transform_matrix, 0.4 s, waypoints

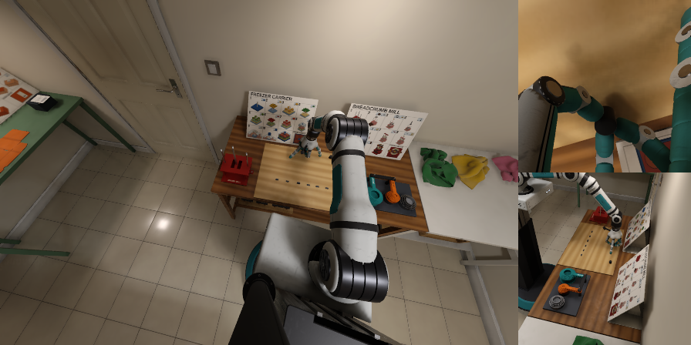R 705 123 40, 0 0 -100, 93 37 0, 15, tips 0 -16 133, 100 -33 140, 9 13 133, -9 12 132, -90 -29 145. Base. Camera 5 208 963, 45 14 -88, 31 -95 0
matrix: -0.369 0.929 0.005 0.705 0.929 0.369 -0.002 0.123 -0.004 0.004 -1.000 0.040; gripper: 0.015; thumb: 0.000 -0.016 0.133; index: 0.100 -0.033 0.140; middle: 0.009 0.013 0.133; ring: -0.009 0.012 0.132; little: -0.090 -0.029 0.145
base: 0.000 0.000 0.000

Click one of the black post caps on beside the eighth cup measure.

matrix: -0.558 0.830 0.001 0.678 0.830 0.558 0.001 -0.030 0.000 0.001 -1.000 0.070; gripper: 0.001; thumb: 0.000 -0.009 0.129; middle: 0.005 0.007 0.129; ring: -0.006 0.009 0.130
